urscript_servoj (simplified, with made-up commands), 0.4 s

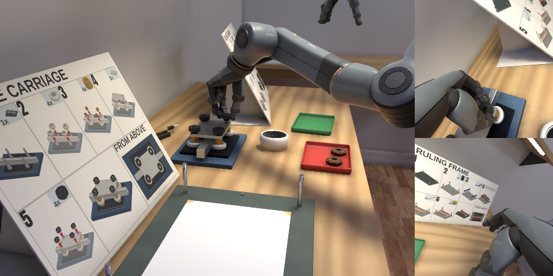R joints 38 52 -32 133 40 -98 61, 529 -144 293, 0 0 -100, 100 0 0, 96, tips 17 -13 122, 29 106 123, 6 107 125, -18 107 121. L joints 8 39 -10 105 32 -67 13, 580 331 87, -1 1 -100, -99 13 1, 20, tips 17 -29 123, 25 -65 125, 6 -65 124, -14 -42 56. Torso joints 701. Camera -95 1139 395, 64 -69 -34, -74 -68 0
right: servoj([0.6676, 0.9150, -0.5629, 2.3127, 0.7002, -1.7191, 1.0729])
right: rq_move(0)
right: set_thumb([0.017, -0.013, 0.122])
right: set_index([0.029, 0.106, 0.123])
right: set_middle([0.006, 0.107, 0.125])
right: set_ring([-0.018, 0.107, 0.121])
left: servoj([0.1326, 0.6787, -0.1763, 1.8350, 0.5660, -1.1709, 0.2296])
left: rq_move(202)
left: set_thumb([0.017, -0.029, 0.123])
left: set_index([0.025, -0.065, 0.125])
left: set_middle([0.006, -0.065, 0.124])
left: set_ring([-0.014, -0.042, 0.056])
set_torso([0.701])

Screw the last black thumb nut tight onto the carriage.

right: servoj([0.6689, 0.9141, -0.5641, 2.3108, 0.7001, -1.7190, 1.0726])
left: servoj([0.1818, 0.7830, -0.1716, 1.7565, 0.9370, -1.1304, -0.2010])
left: rq_move(241)
left: set_thumb([0.018, -0.042, 0.119])
left: set_index([0.024, -0.059, 0.123])
left: set_middle([0.006, -0.057, 0.122])
left: set_ring([-0.013, -0.042, 0.057])
